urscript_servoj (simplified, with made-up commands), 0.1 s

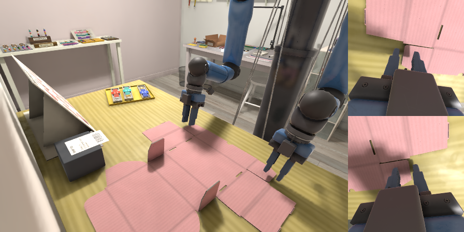R joints -6 -6 119 3 -97 11, 441 -166 31, 26 8 -96, -6 -99 -10, 30. L joints 2 -3 115 7 -98 -3, 465 201 32, 25 -11 -96, -6 -99 10, 30. Torso joints 659. Base. Camera 972 285 467, -60 -61 -51, -72 70 2
right: servoj([-0.1075, -0.1127, 2.0777, 0.0501, -1.6903, 0.1979])
right: rq_move(173)
left: servoj([0.0313, -0.0450, 2.0103, 0.1199, -1.7104, -0.0498])
left: rq_move(175)
set_torso([0.659])
set_base([0.000, 0.000, 0.0000])

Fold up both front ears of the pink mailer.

right: servoj([-0.1087, -0.1179, 2.0689, 0.0497, -1.6761, 0.1983])
left: servoj([0.0251, -0.0592, 2.0080, 0.1181, -1.6934, -0.0461])
